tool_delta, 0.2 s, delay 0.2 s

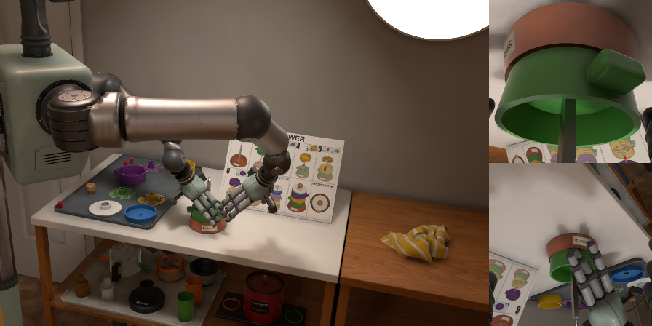R 48 769 1459, -32 84 44, -81 0 -59, 126, tips 0 -75 145, 23 74 147, 0 74 147, -23 74 147. L -77 874 1629, 45 85 27, -50 -1 87, 126, tips 0 74 145, 23 -101 131, 0 -74 147, -23 -101 131. Base. Camera 937, 2 39 92, 100 -6 0

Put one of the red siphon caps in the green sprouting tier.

R500500500t500500500i500500500m500500500r500500500 L491500472500500500484t500489500i500498498m500512500r500498499 B500500500
